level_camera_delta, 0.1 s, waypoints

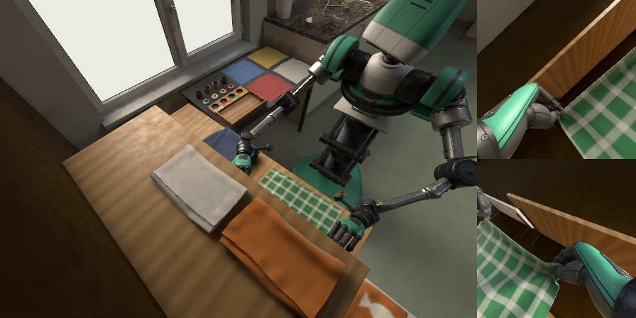R -20 717 375, -10 54 -84, -7 -84 -53, 0, tips 16 53 123, 22 63 126, 3 45 125, -13 47 121, -28 49 109. L 228 704 163, -69 34 -64, 37 92 9, 0, tips 13 -49 122, 22 -52 126, 2 -51 128, -12 -47 122, -28 -49 109. Base. Camera 949, -5 81 58, 100 6 0

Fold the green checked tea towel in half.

R504503506t501515493i498486495m501495497r500500500l500501500 L505504506499500500500t504487494i498515494m502510495l500499500 B500500500
